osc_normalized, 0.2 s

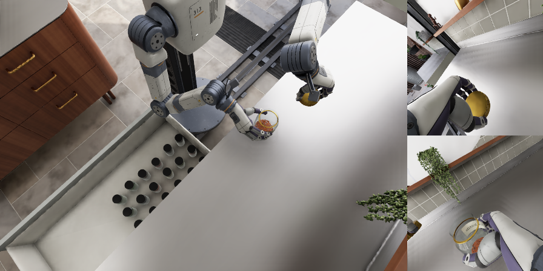R 544 -133 974, 63 66 -41, 73 -69 0, 70, tips 15 5 125, 20 91 126, 3 91 125, -13 91 121, -28 88 110. L 603 -9 1078, 1 0 -100, -62 -78 0, 59, tips 16 -9 125, 21 -82 126, 4 -84 126, -13 -77 121, -28 -78 109. Camera 623 -508 1750, -26 23 -94, 73 68 -4

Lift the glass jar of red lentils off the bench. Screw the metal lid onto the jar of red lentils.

[0.054, 0.296, -0.022, -0.001, -0.001, 0.054, -0.16, 0.000, 0.000, 0.000, 0.000, 0.000, 0.000, 0.000, 0.000, 0.000, 0.000, 0.000, 0.000, 0.000, 0.000, 0.000, -0.110, -0.078, -0.018, 0.007, 0.004, 0.055, 0.08, 0.000, 0.000, 0.000, 0.000, 0.000, 0.000, 0.000, 0.000, 0.000, 0.000, 0.000, 0.000, 0.000, 0.000, 0.000]
